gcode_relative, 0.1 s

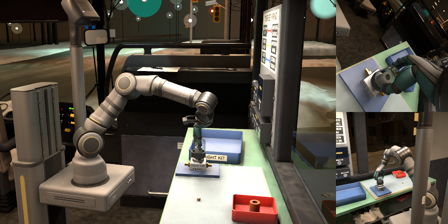R 461 142 983, 2 0 -100, -35 94 -1, 47, tips 13 8 104, 18 68 105, 3 68 105. Base. Camera 714 -1182 1424, -27 94 -22, 96 27 0

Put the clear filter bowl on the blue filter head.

G91 G1 X0.0 Y-0.1 Z-2.5 A0.0 B0.0 C0.0 S32.7
